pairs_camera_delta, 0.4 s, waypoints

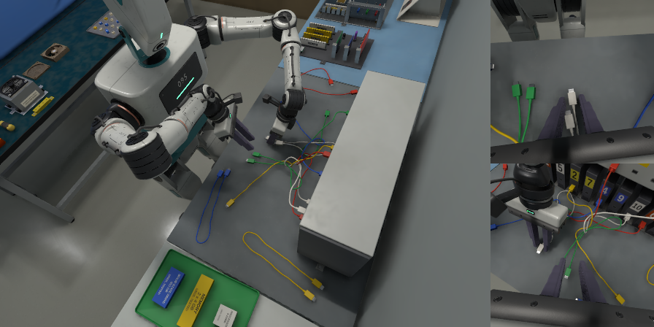R 17 -74 1018, 56 46 69, -9 86 -51, 30. L 107 -105 1167, -20 39 90, 37 -82 44, 30. Base. Camera 968, -13 -51 -85

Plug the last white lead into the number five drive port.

L: position x=+0 y=+0 z=+0 grip=-30 | base forward=+0 left=+0 turn_left=+0.0
